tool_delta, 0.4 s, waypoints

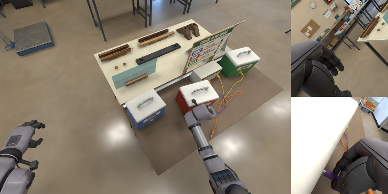R 382 820 342, -4 99 12, 95 0 31, 7, tips 15 34 124, 21 58 125, 5 55 125, -11 40 66, -27 37 59. L -466 584 150, -18 92 34, 7 36 -93, 40, tips 15 -19 124, 23 -75 126, 5 -74 125, -13 -75 122, -34 -75 110. Base. Head -15 60. Camera 1659, 0 87 50, 100 0 0

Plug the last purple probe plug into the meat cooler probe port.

R502500500500500500493t506540479i498479491m500481488r500500495l500500496 L500500500500500500499t500500500i500501500m500500500r500499500l500499500 B500500500 E501500
